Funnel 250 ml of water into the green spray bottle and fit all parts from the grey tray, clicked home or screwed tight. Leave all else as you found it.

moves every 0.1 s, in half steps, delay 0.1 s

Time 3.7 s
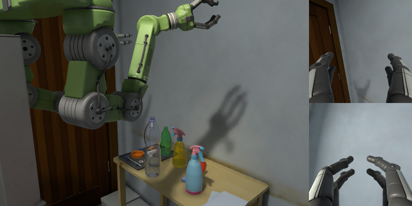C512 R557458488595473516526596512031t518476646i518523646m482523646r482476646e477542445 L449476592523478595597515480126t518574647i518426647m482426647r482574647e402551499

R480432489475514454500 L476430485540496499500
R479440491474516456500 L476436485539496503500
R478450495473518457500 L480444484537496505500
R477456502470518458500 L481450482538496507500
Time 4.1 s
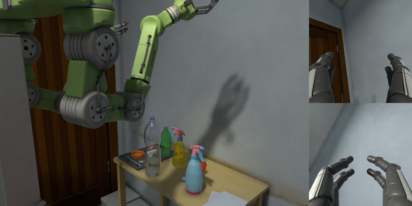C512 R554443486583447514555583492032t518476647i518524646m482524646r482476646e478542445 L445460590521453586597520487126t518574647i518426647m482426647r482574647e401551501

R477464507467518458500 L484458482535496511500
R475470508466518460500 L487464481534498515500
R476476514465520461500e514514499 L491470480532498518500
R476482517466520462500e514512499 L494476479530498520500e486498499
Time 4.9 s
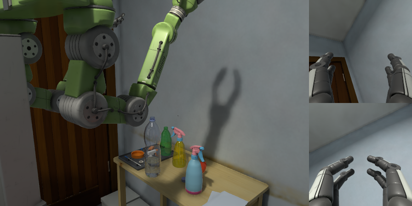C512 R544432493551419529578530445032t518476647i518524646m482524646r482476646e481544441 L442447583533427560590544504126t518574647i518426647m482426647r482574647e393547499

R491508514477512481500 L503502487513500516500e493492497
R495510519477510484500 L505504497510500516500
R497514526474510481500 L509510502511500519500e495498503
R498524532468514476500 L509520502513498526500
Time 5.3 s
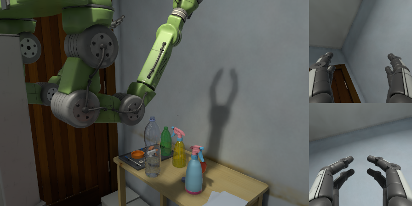C512 R542433496543419539576508435032t518476647i518524646m482524646r482476646e478541436 L443447581541426553584553510126t518574647i518426647m482426647r482574647e388539493

R498534534459518472500e494490482 L509526502512496533500e492500504
R499546536454518471500e500498487 L508536506511496537500e491502505
R507554536452518474500e503502490 L507544511507498539500e491502508
R514562534450516475500e506504492 L507552516504498539500e492502507
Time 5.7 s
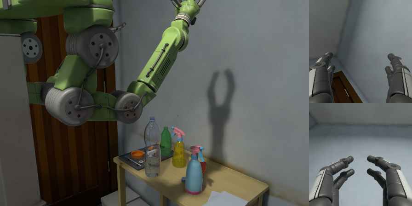C512 R542441505534425557566476429032t518476647i518524646m482524646r482476646e477539433 L446453583556432548570569517126t518574647i518426647m482426647r482574647e386540494

R519572534451516478500e509508495 L505560522500496538500e491502505
R524578530451516478500e514516499 L501568527496494540500e491506508
R527582524450514480500 L495574529493494541500
R527588517448512481500 L487578528490494541500
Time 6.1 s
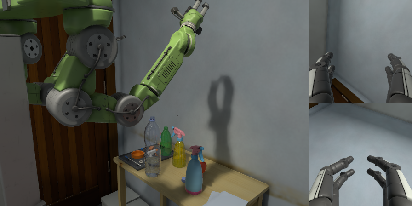C512 R546456513530443576550441436032t518476647i518524646m482524646r482476646e479542431 L447467587571451550547586519126t518574647i518426647m482426647r482574647e384541495

R527592511447512483500 L483578527489494540500
R527598504447512486500 L476586527486492540500
R530600498449510487500 L470588527483492540500
R529604493448508488500 L466590526480492538500
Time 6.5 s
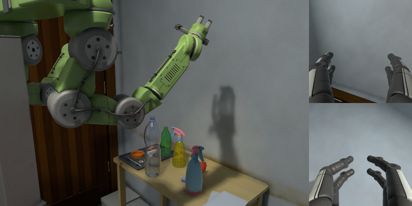C512 R552477517532471590536416460032t518476647i518524646m482524646r482476646e479542429 L445485594579477556519597513126t518574647i518426647m482426647r482574647e382540495

R529606487448506491500 L461590525478492536500
R526606480448504491500 L458592520477490535500
R523602472449504493500 L453590513475490534500
R518600465448502494500 L450588508475490534500
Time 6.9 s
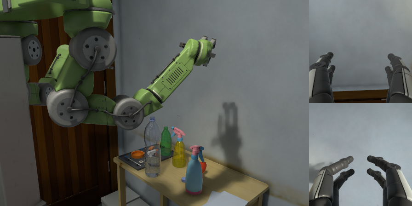C512 R559501515536503593527404493032t518476647i518524646m482524646r482476646e479542428 L437506600578507562492600498126t518574647i518426647m482426647r482574647e380541495

R514598460450500495500 L448584504474490533500
R510590459451500497500 L446578500473490530500
R507582459456498498500 L450570495476490527500
R504570460460498499500 L454560493478492524500
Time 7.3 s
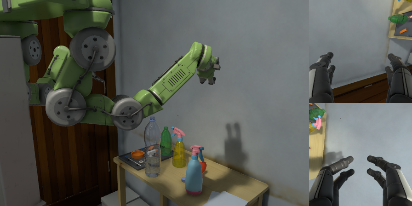C512 R562522507537534586523406527032t518476647i518524646m482524646r482476646e479542426 L426525601568536564471593478126t518574647i518426647m482426647r482574647e379541495

R502558463467498499500 L462550493481494520500
R498546468472496500500 L469538490483496517500
R496532476479496501500 L479526491489496514500
R497514487 L489512494
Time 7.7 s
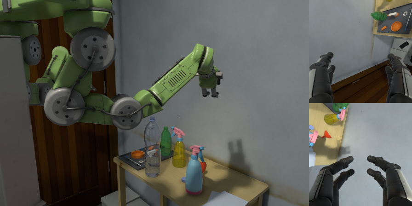C512 R563536499536554576521416550032t518476647i518524646m482524646r482476646e479541426 L417537600559554560459584464126t518574647i518426647m482426647r482574647e378540495

hold
hold
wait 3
R497498497 L498498496
hold
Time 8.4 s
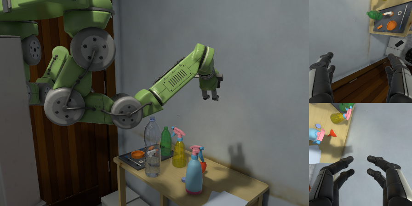C512 R563538498535557574521418554032t518476647i518524646m482524646r482476646e479541426 L416538599556557560457582462126t518574647i518426647m482426647r482574647e379540495

hold
L497498497
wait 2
B503503499
B510508497
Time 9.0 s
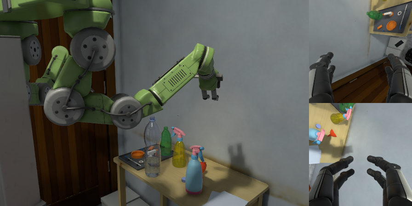C512 R563538498535557574521418554032t518476647i518524646m482524646r482476646e479541426 L416538599556557560457582462126t518574647i518426647m482426647r482574647e378540495

B518514494
B526521491
B534527488
B541533486
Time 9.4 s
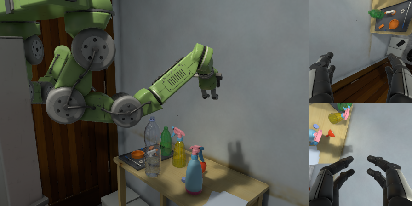C512 R563538502536557574521418553032t518476647i518524646m482524646r482476646e478541433 L418537605557557559456582463126t518574647i518426647m482426647r482574647e379540504

B546536484
B550540483
B552541482
R500498497 B554543481
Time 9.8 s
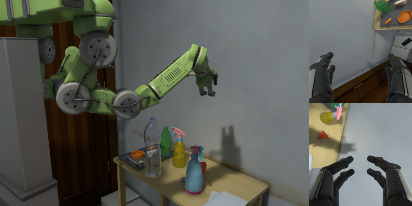C512 R565538521540557572524418552032t518476647i518524646m482524646r482476646e477541454 L424538631560557556455582465126t518574647i518426647m482426647r482574647e381540529

L499498497 B555543481
B553542482
B550540483
B547537484
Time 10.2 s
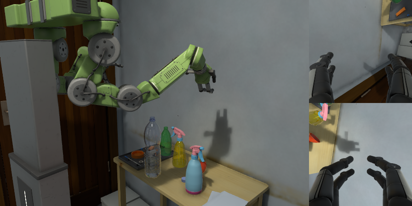C512 R568538541543557569527418551032t518476647i518524646m482524646r482476646e477541479 L434538659563557553453582467126t518574647i518426647m482426647r482574647e385540559

B542533485
L498496492500500500500 B535528488
B528523490
B521517493
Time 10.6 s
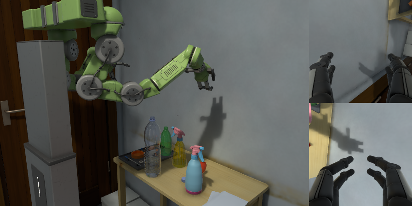C512 R571538558546558567529418550032t518476647i518524646m482524646r482476646e477541499 L442539681565558550451582469126t518574647i518426647m482426647r482574647e389540583

B513510496
hold
hold
hold
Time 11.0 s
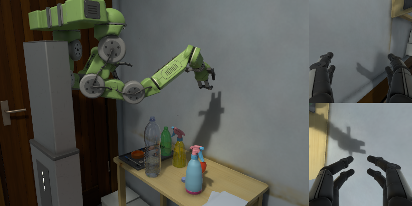C512 R573538563547557567529418550032t518476647i518524646m482524646r482476646e477541506 L445539688566558549451582469126t518574647i518426647m482426647r482574647e391540591

hold
hold
hold
hold
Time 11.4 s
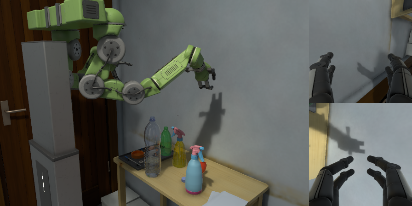C512 R573538561547557567529418549032t518476647i518524646m482524646r482476646e478541506 L445538686566557549451582470126t518574647i518426647m482426647r482574647e391540591

L498498499
hold
hold
R500520500501514507500e495518504 Le502500501
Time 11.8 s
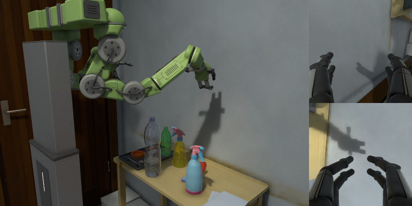C512 R573538562547557567529418549032t518476647i518524646m482524646r482476646e478541506 L445538687566558549451582469126t518574647i518426647m482426647r482574647e391540591

R503544506501532514500e491536509 Le502500501
R504564514503544520500e489548512 Le502500501
R503572515503552523500e486540513
R504576514503556524500e488526514
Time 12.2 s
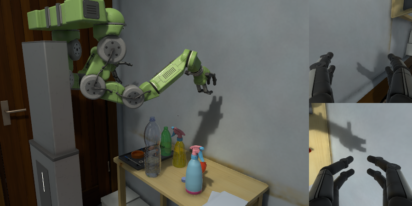C512 R574546563554561558546421541032t518476647i518524646m482524646r482476646e476547507 L445538687566558549451582470126t518574647i518426647m482426647r482574647e391540591

R503576511503556524500
R502576508503556523500
R502580505503558523500
R501584503502558522500
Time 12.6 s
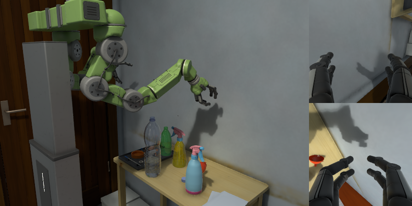C512 R575563565561571535571431516032t518476647i518524646m482524646r482476646e475551510 L445538687566558549451582470126t518574647i518426647m482426647r482574647e391541591

R500584500500558521500
R497586496499558518500
R497584494500560516500
R491586491500560516500
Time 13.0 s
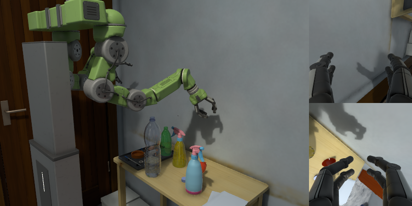C512 R575582565559580510580443483032t518476647i518524646m482524646r482476646e477551516 L445538687566558549451582470126t518574647i518426647m482426647r482574647e391541591

R490584490500560516500
R488584489500560516500
R485580489501560514500
R483578490501558514500
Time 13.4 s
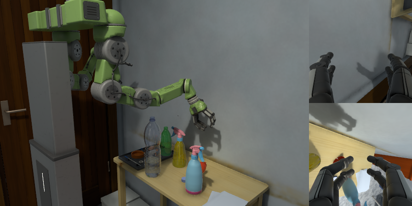C512 R573600563548586485571452449032t518476647i518524646m482524646r482476646e484550523 L445538687566558549451582470126t518574647i518426647m482426647r482574647e391541591

R478576490502558513500
R475572491503560511500
R474570493503560511500
R474570493503560511500
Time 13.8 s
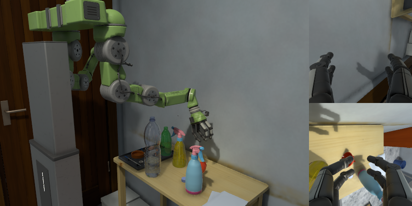C512 R569617560530590469547458423032t518476647i518524646m482524646r482476646e492548530 L445538687566558549451582470126t518574647i518426647m482426647r482574647e391541591

R475568491503558511500e551492531 Le501498503
R478558490504550509500e543502522 Le501496503
R483544493503538506500e533504514 Le502496501
R490524494503520504500e518502508
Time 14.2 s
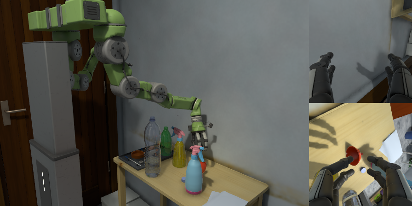C512 R563631559508592462515461409032t518476647i518524646m482524646r482476646e502546537 L445538687566558549451582470126t518574647i518426647m482426647r482574647e391541591

Re508500502
hold
hold
R501514494 Le502490497
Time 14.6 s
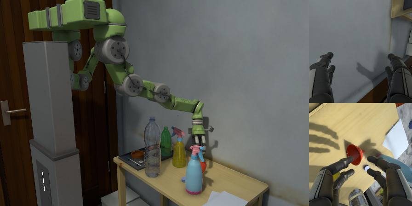C512 R562635558503593462507462408032t518476647i518524646m482524646r482476646e504547538 L445538687566558549451582470126t518574647i518426647m482426647r482574647e391541591

R505534491e517502507 Le499488497
R505544487
R504546484
R504538484503502499500
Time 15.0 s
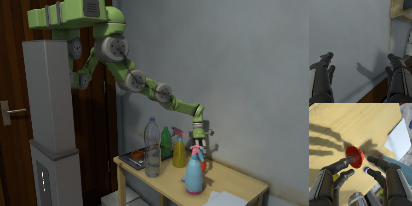C512 R563641557503592462507462408032t518476647i518524646m482524646r482476646e507547539 L445538687566558549451582469126t518574647i518426647m482426647r482574647e391539590

R501530487
R497524489
R498516492
R498508495
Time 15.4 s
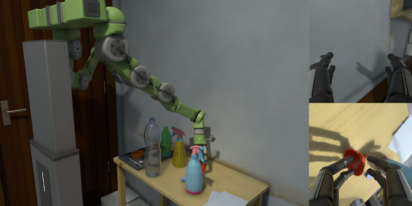C512 R564648554502593463506463407032t518476647i518524646m482524646r482476646e510546540 L445538687566558549451582470126t518574647i518426647m482426647r482574647e391539590

hold
hold
hold
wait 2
Rt500505500i500496500m500496500r500504500
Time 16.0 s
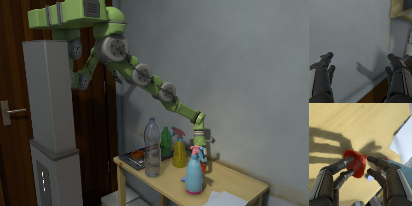C512 R564650554502593463506463407032t518476647i518524646m482524646r482476646e511546540 L445538687566558549451582470126t518574647i518426647m482426647r482574647e391539590

hold
Rt500505500i500496500m500496500r500504500
Rt500505500i500496500m500496500r500504500
Rt500505500i500496500m500496500r500504500
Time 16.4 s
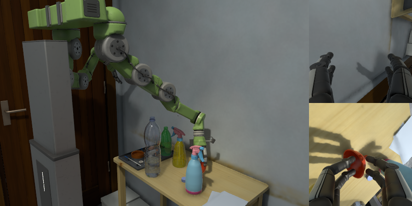C512 R564650554502593463506463407022t518481647i518520646m482520646r482480646e511546540 L445538687566558549451582470126t518574647i518426647m482426647r482574647e391539590

Rt500505500i500496500m500496500r500504500
Rt500505500i500496500m500496500r500504500
Rt500505500i500496500m500496500r500504500
Rt500505500i500496500m500496500r500504500
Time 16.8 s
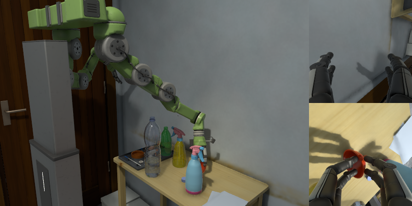C512 R564650554502593463506463407011t518488647i518515646m482516646r482485646e511546540 L445538687566558549451582470126t518574647i518426647m482426647r482574647e391539590

Rt500505500i500496500m500496500r500504500
Rt500505500i500496500m500496500r500504500
Rt500504500i500496500m500496500r500504500
Rt500500499i500501500m500500501r500504500
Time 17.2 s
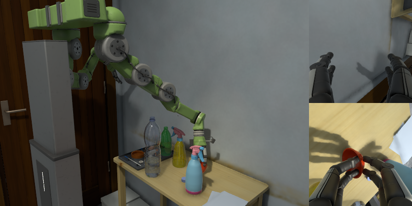C512 R564650554502593463506463407002t518493647i518512647m482511647r482489646e511546540 L445538687566558549451582470126t518574647i518426647m482426647r482574647e391539590

Rt500499500i500501500m500501500r500505500
Rt500502499i500498499m500498499r500501499
Rt500507498i500491497m500491497r500506497
Rt500511496i500485494m500485494r500512494
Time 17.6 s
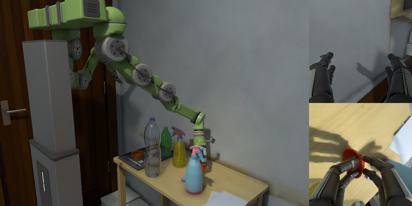C512 R564650554502593463506463407003t518493647i518512647m482512647r482491646e511546540 L445538687566558549451582470126t518574647i518426647m482426647r482574647e391539590

Rt500512494i500482492m500483492r500516492
Rr500516492
Rm500485493
hold
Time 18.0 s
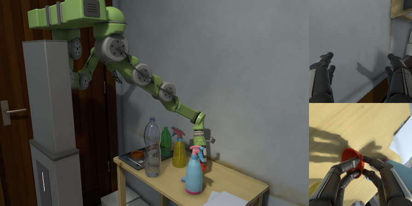C512 R564650554502593463506463407000t518495646i518510646m482509646r482492646e511546540 L445538687566558549451582470126t518574647i518426647m482426647r482574647e391539590

hold
R498478499e480518487
R498454499
R500432500506496501500
R503418502514492503500
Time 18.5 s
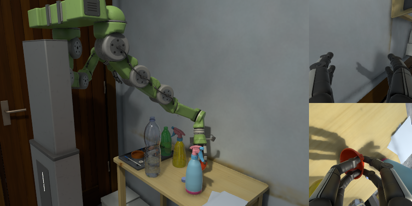C512 R564645554503593463506463407000t518496646i518510646m482509646r482493645e507550537 L446538687566558549451582470126t518574647i518426647m482426647r482574647e390539590

R512402511527486508500
R519394520537482511500e497498480 Le502508508
R523392524542480512500
R520394530543478513500
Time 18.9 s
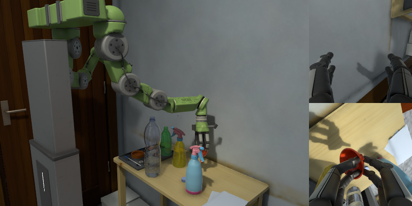C512 R566626557501598480517481403000t518496646i518510646m482509646r482493645e501554529 L445538687566558549451582470126t518574647i518426647m482426647r482574647e391539590

R506398542543476513500
R491406557541474513500
R470424570534472512500
R453444581529472509500r500514494
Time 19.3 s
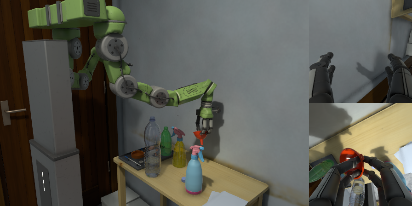C512 R568606567494599510534512407000t518496646i518510646m482509646r482493645e503549525 L446538687566558549451582470126t518574647i518426647m482426647r482574647e391540591

R439464585523474508500
R433474587518476508500
R427484585519474511500
R425488582521472512500
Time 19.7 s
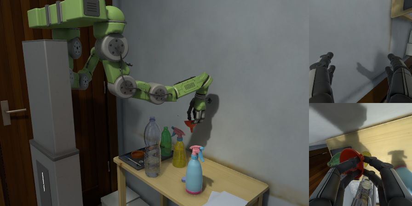C512 R556597585485596524550529418000t518496646i518510646m482509646r482493646e500546528 L445538687566558549451582470126t518574647i518426647m482426647r482574647e391540590

R421494575524470518500
R417500571526468524500
R417506566526466528500
R421508559524468527500
